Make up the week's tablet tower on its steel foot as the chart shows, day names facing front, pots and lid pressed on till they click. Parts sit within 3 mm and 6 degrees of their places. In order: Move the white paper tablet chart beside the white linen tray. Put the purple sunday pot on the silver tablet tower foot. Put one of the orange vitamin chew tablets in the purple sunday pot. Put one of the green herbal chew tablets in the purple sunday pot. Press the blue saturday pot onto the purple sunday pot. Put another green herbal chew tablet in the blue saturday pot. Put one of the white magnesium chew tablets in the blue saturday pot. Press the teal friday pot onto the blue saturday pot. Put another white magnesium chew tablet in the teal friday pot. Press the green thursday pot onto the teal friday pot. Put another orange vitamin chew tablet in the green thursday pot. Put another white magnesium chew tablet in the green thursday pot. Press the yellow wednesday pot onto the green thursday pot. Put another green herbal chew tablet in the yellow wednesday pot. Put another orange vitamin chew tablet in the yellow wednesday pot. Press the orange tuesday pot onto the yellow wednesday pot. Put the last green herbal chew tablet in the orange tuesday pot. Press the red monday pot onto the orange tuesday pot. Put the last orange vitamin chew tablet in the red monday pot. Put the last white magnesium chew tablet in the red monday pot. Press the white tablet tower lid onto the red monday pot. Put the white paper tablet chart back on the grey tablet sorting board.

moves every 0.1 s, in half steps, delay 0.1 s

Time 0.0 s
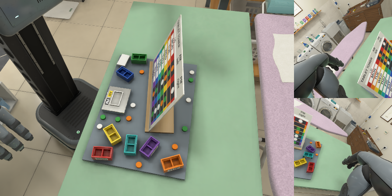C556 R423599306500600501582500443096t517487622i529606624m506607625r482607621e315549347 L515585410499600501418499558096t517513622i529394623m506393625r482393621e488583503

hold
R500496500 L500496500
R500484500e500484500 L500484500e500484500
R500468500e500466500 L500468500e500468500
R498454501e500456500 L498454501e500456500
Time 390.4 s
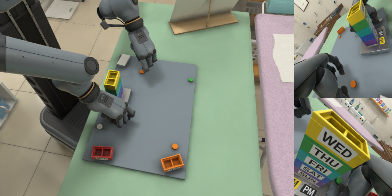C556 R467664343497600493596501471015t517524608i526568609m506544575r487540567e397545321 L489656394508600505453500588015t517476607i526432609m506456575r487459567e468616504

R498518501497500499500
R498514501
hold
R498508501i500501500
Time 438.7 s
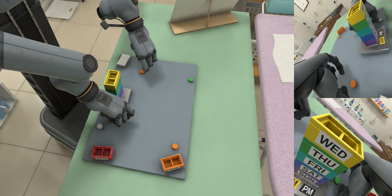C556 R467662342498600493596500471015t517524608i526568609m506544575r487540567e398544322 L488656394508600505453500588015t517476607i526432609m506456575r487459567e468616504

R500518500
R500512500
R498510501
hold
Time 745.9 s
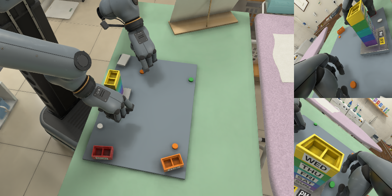C556 R467653343499600500596501471015t517524608i526568609m506544575r487540567e391538321 L488656394508600505453500588015t517476607i526432609m506456575r487459567e468616504

R500534500492500502500
R501550502492500502500
R503554501491500501500
R501544502491500501500
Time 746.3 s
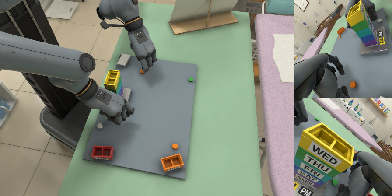C556 R467659343498600495596500471015t517524608i526568609m506544575r487540567e395543321 L488656394508600505453500588015t517476607i526432609m506456575r487459567e468616504

R499530503
R500520500
R500514500498500501500
R498510501
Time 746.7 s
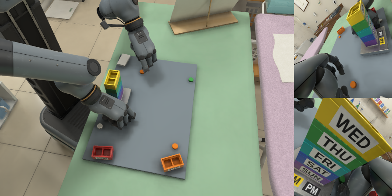C556 R467666343498600492596499471015t517525608i526568609m506544575r487540567e398550321 L488656394508600505453500588015t517476607i526432609m506456575r487459567e468616504

hold
hold
R497494499506500499500
R496476498512500497500
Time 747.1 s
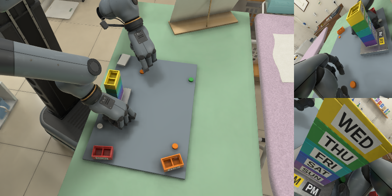C556 R467667343498600491596499471014t517525607i526568608m506544575r487540567e399550321 L488656394508600505453500588015t517476607i526432609m506456575r487459567e468616504

R498452497512500497500
R499438498511500498500
R500444500506500499500e481454504
R501462502e491466505
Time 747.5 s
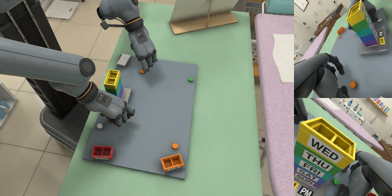C556 R467658342500600499596500471015t517524608i526568609m506544575r487540567e393543320 L488656394508600505453500588015t517476607i526432609m506456575r487459567e468616504

R501482502e498484504
hold
hold
hold
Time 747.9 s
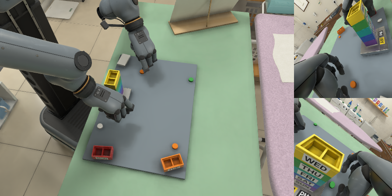C556 R467653343500600500596500471015t517524608i526568609m506544575r487540567e392538321 L488656394508600505453500588015t517476607i526432609m506456575r487459567e468616504

R500516500496500500500
R501534502492500502500
R501548502490500503500
R501552502489500502500
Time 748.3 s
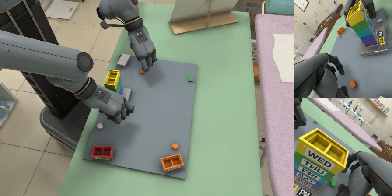C556 R467656343499600497596500471015t517524608i526568609m506544575r487540567e394541321 L488656394508600505453500588015t517476607i526432609m506456575r487459567e468616504

R499544503491500501500
R498530501
R500518500497500499500
R500512500
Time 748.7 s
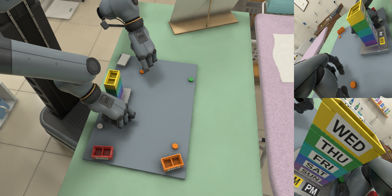C556 R467666343498600492596500471015t517524608i526568609m506544575r487540567e398549321 L488656394508600505453500588015t517476607i526432609m506456575r487459567e468616504

R498508501
hold
hold
R497492499505500501500
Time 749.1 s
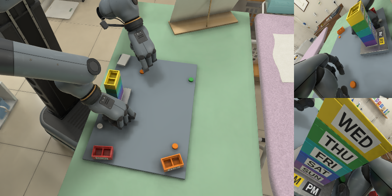C556 R467666343498600491596499471014t517525607i526568609m506544575r487540567e398550321 L488656394508600505453500588015t517476607i526432609m506456575r487459567e468616504

R499476498512500500500
R501452497512500497500
R499438498510500497500
R500444500506500499500e481454504
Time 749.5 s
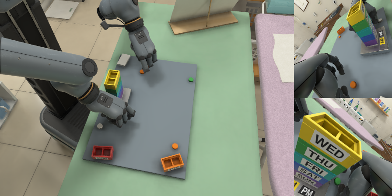C556 R467659343499600498596500470015t517524608i526568609m506544575r487540567e395545320 L489656394508600505453500588015t517476607i526432609m506456575r487459567e468616504

R498464501e492466507
R501482502
hold
hold
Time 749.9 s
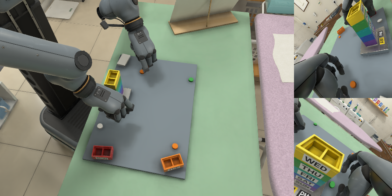C556 R467653343499600500596501470015t517524608i526568609m506544575r487540567e392538321 L488656394508600505453500588015t517476607i526432609m506456575r487459567e468616504

hold
R500516500496500500500
R500534500492500502500
R501550502490500503500
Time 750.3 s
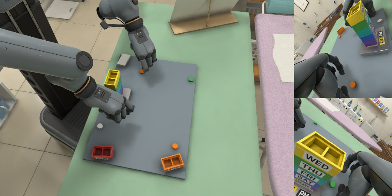C556 R467655343499600498596501470015t517524608i526568609m506544575r487540567e393539321 L488656394508600505453500588015t517476607i526432609m506456575r487459567e468616504

R500554500489500502500
R498544501
R498530501496500500500
R500518500
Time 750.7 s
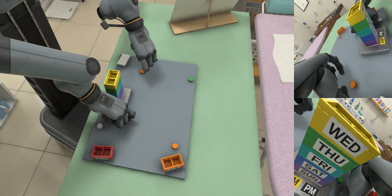C556 R467665343497600492596500471015t517524608i526568609m506544575r487540567e398547321 L489656394508600505453500588015t517476607i526432609m506456575r487459567e468616504

R499514503
R498510501
hold
hold
R497494499504500500500
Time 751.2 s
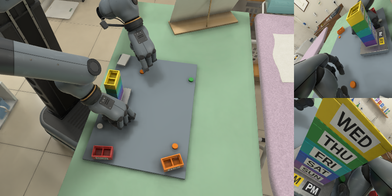C556 R467667343498600491596500470014t517525607i526568608m506544575r487540567e399549321 L488656394508600505453500588015t517476607i526432609m506456575r487459567e468616504

R499476498511500498500
R501450497511500496500
R499436498510500497500
R498446501506498499500
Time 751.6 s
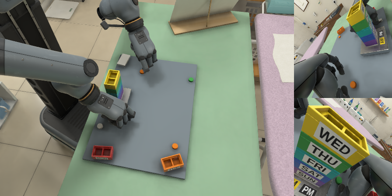C556 R467661342499600497596500470015t517524608i526568609m506544575r487540567e395545320 L489656394508600505453500588015t517476607i526432609m506456575r487459567e468616504

R501464502
R501482502
Re502490503
hold
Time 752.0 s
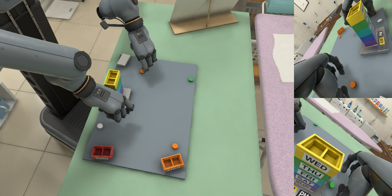C556 R467653343500600500596500471015t517524608i526568609m506544575r487540567e391539321 L488656394508600505453500588015t517476607i526432609m506456575r487459567e468616504

hold
R500516500496500500500
R501534502492500502500
R501550502490500503500
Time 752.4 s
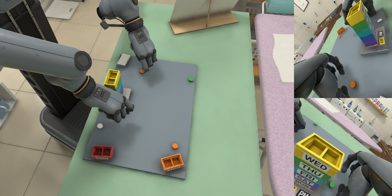C556 R467654343500600499596500471015t517524608i526568609m506544575r487540567e392539321 L488656394508600505453500588015t517476607i526432609m506456575r487459567e468616504

R500554500489502502500
R501544502491500501500
R499528503496500500500
R498518501
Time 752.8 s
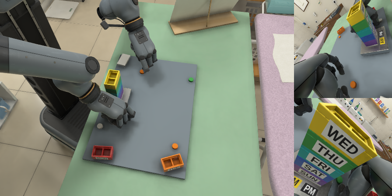C556 R467665343498600492596500471015t517524608i526568609m506544575r487540567e398547321 L489656394508600505453500588015t517476607i526432609m506456575r487459567e468616504

R498514501
hold
hold
hold
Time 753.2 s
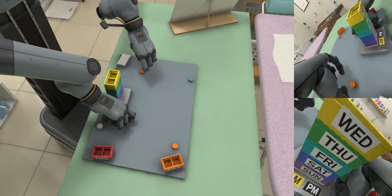C556 R467666343498600491596499471014t517525607i526568609m506544575r487540567e399549321 L488656394508600505453500588015t517476607i526432609m506456575r487459567e468616504

R499494498504500500500
R498476497509500499500
R499452498511500498500
R500436500511500498500e475446501
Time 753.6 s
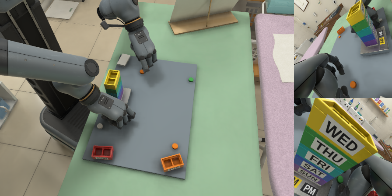C556 R467663343499600496596500471015t517524608i526568609m506544575r487540567e397548321 L489656394508600505453500588015t517476607i526432609m506456575r487459567e468616504

R500444500e481452504
R500462500e489468504
R500484500503500501500e495484503
hold
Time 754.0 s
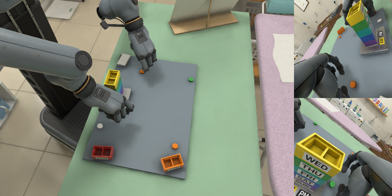C556 R467653343499600499596500471015t517524608i526568609m506544575r487540567e392539321 L488656394508600505453500588015t517476607i526432609m506456575r487459567e468616504

R500500500
hold
R498502501
R500516500496500500500
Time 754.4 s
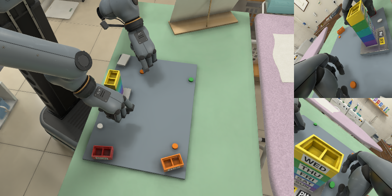C556 R467653343499600500596501471015t517524608i526568609m506544575r487540567e392538321 L488656394508600505453500588015t517476607i526432609m506456575r487459567e468616504

R501534502489500502500
R499548503489500502500
R498554501489500502500
R500544500491500501500
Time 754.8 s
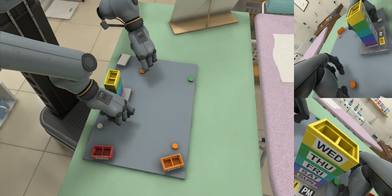C556 R467661343498600494596500471015t517524608i526568609m506544575r487540567e396543321 L488656394508600505453500588015t517476607i526432609m506456575r487459567e468616504

R501528502494500501500
R500518500
R500514500
R497510499
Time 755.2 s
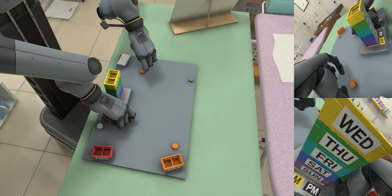C556 R467666343497599490596500471015t517525608i526568609m506544575r487540567e399549322 L488656394508600505453500588015t517476607i526432609m506456575r487459567e468616504

hold
hold
R497494499506500499500i500500501
R497476499512500497500
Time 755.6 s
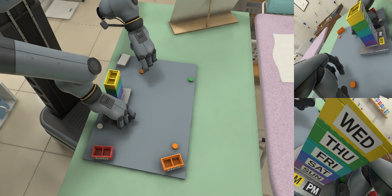C556 R467666343498600491596499471014t517525607i526568609m506544575r487540567e399549322 L488656395508600505453500588015t517476607i526432609m506456575r487459567e468616504

R501450497512500497500
R499436498511500498500
R498446501508500498500e481452504
R500464500e491466505
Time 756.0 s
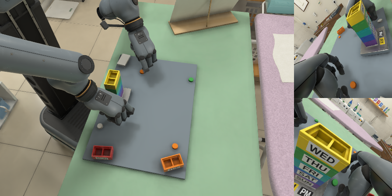C556 R467656343500600499596500470015t517524608i526568609m506544575r487540567e393542320 L488656394508600505453500588015t517476607i526432609m506456575r487459567e468616504

R500482500501500502500e498484504
hold
hold
R500500500
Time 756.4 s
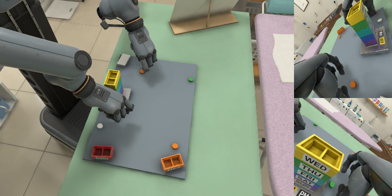C556 R467653343499600500596501471015t517524608i526568609m506544575r487540567e392538321 L488656394508600505453500588015t517476607i526432609m506456575r487459567e468616504

R500502500
R501516502496500500500
R501534502492500502500
R501548502490500503500
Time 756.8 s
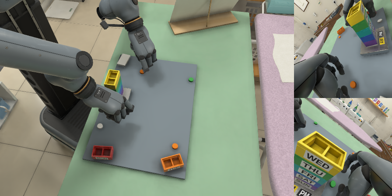C556 R467655343499600498596500471015t517524608i526568609m506544575r487540567e393539321 L488656394508600505453500588015t517476607i526432609m506456575r487459567e468616504

R502554499489500502500
R500544500491500501500
R499528503494500501500
R500518500
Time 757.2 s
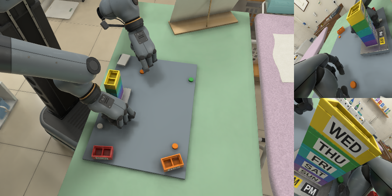C556 R467665343497600492596500471015t517524608i526568609m506544575r487540567e398547322 L488656394508600505453500588015t517476607i526432609m506456575r487459567e468616504

R500514500
R497510499
hold
hold
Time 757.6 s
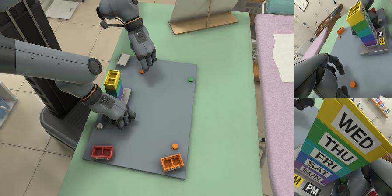C556 R467666343498600491596500471014t517525607i526568608m506544575r487540567e400549322 L488656395508600505453500588015t517476607i526432609m506456575r487459567e468616504

R499494498506500499500i500501501
R498476497511500498500
R499450498511500496500
R498436501511500496500
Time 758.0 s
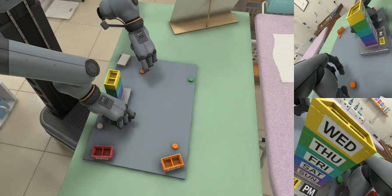C556 R467663342499600496596500471015t517524608i526568609m506544575r487540567e397547321 L489656394508600505453500588015t517476607i526432609m506456575r487459567e468616504

R498446501
R500464500
R500482500e502478508
R502494499e506488506
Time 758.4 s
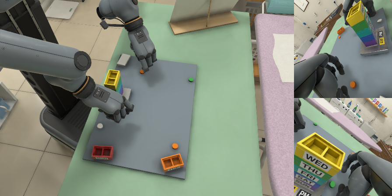C556 R467653343500600500596500470015t517524608i526568609m506544575r487540567e392539321 L488656394508600505453500588015t517476607i526432609m506456575r487459567e468616504

Re504498502
hold
hold
hold
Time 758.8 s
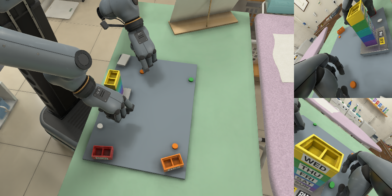C556 R467653343500600500595500470015t517524608i526568609m506544575r487540567e392538321 L488656394508600505453500588015t517476607i526432609m506456575r487459567e468616504

R501518502497500502500
R499536503492500502500
R498550501490500503500
R498552501490500503500
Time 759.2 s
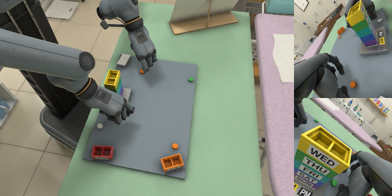C556 R467658343499600496596500470015t517524608i526568609m506544575r487540567e395540321 L488656394508600505453500588015t517476607i526432609m506456575r487459567e468616504

R498544501492500502500
R499530503496500500500
R501518502
R500512500498500501500
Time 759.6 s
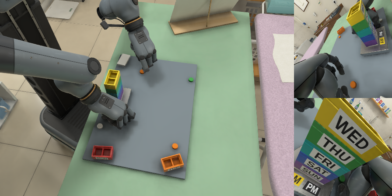C556 R467666343497600492596500471015t517524608i526568609m506544575r487540567e399548322 L488656394508600505453500588015t517476607i526432609m506456575r487459567e468616504

R498510501
hold
hold
R497494499506500499500
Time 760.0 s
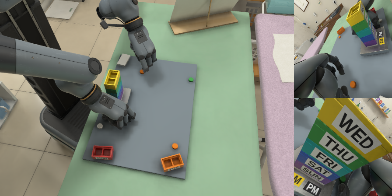C556 R467666343497600491596500470014t517525607i526568608m506544575r487540567e400548322 L488656394508600505453500588015t517476607i526432609m506456575r487459567e468616504

R496476498512500497500
R499452498512500497500
R499438498510498497500
R500444500
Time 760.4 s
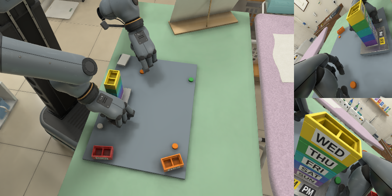C556 R467660343499600498596501471015t517524608i526569609m506544575r487540567e396544321 L488656394508600505453500588015t517476607i526432609m506456575r487459567e468616504

R500462500502500499500
R500482500
hold
hold
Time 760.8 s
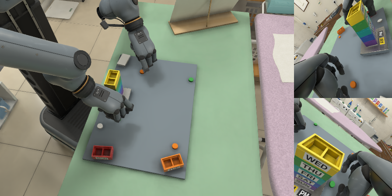C556 R467653343500600500596500471015t517524608i526569609m506544575r487540567e392538321 L488656394508600505453500588015t517476607i526432609m506456575r487459567e468616504

hold
R501516502497500502500
R503534501492500502500
R504550502490500503500
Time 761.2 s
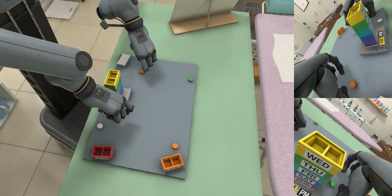C556 R467655343499600498596500471015t517524608i526569609m506544575r487540567e393539321 L488656394508600505453500588015t517476607i526432609m506456575r487459567e468616504

R501554502490500503500e534538506
R501544502494500501500e526530505
R501528502496500500500
R498518501
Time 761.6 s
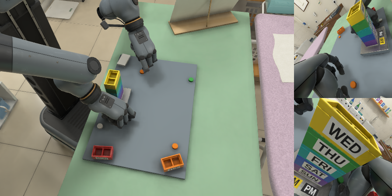C556 R467665343497600492596501471015t517524608i526569609m506544575r487540567e399546322 L489656394508600505453500588015t517476607i526432609m506456575r487459567e468616504

R498514501
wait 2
Ri500500501
hold
R497506499
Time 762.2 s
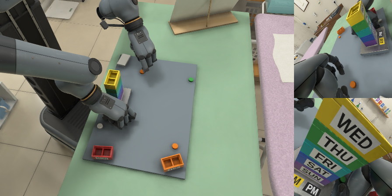C556 R467666343498600492596500471014t517525607i526568608m506544575r487540567e400548322 L488656394508600505453500588015t517476607i526432609m506456575r487459567e468616504

R497494499504500500500
R497476499511500498500
R499452498511500496500
R499436498510500497500
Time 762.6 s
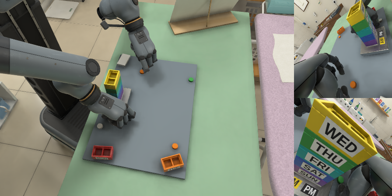C556 R467663343498600497596500471015t517524608i526568609m506544575r487540567e398546321 L489656394508600505453500588015t517476607i526432609m506456575r487459567e468616504

R498444501
R500462500
R502482499
hold
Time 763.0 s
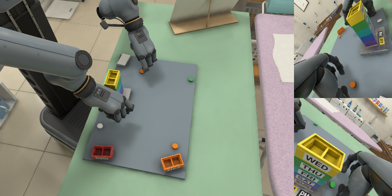C556 R467653343500600499596500471015t517524608i526568609m506544575r487540567e393538321 L488656394508600505453500588015t517476607i526432609m506456575r487459567e468616504

hold
hold
R498518501496500500500
R499536503492500502500
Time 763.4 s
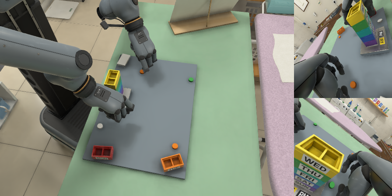C556 R467653343500600499596500471015t517524608i526568609m506544575r487540567e393537321 L488656394508600505453500588015t517476607i526432609m506456575r487459567e468616504

R499548503490500503500
R500552500490500503500
R498544501494500501500
R499530503496500500500
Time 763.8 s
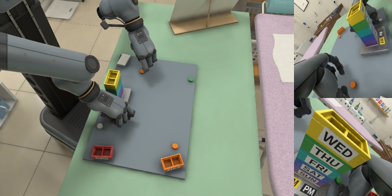C556 R467664343497600493596501471015t517524608i526568609m506544575r487540567e398545322 L489656394508600505453500588015t517476607i526432609m506456575r487459567e468616504

R500520500
R500514500
R497510499
hold
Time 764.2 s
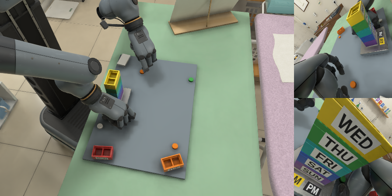C556 R467666343497600491596500471014t517524607i526568608m506544575r487540567e400549322 L488656395508600505453500588015t517476607i526432609m506456575r487459567e468616504

hold
R497494499504500500500
R497476499510500497500i500501501e481476495
R499452498511500496500e478458499
R497438499511500498500e472450500
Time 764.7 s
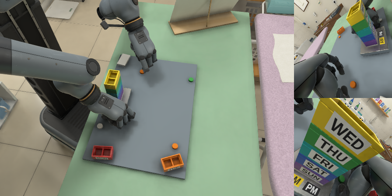C556 R467664343499600495596500471015t517524608i526568609m506544575r487540567e398547321 L488656394508600505453500588015t517476607i526432609m506456575r487459567e468616504

R500444500506500499500e475456501
R500462500
R500482500
hold
